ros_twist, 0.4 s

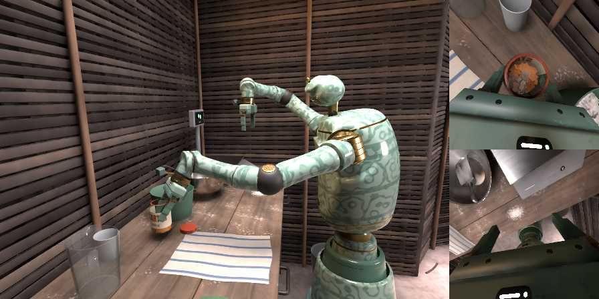R 502 -173 325, -1 0 -100, -26 -97 0, 110. L 727 418 88, 47 34 -82, 59 -80 0, 70. Camera 295 1183 463, 24 -95 -18, -97 -24 -4

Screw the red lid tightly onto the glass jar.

right_twist: {linear: {x: 0.000, y: 0.000, z: 0.000}, angular: {x: 0.00, y: 0.00, z: 0.00}}
right_gripper: {position: 0.110}
left_twist: {linear: {x: -0.170, y: -0.113, z: 0.041}, angular: {x: 0.00, y: 0.00, z: 0.00}}
left_gripper: {position: 0.060}
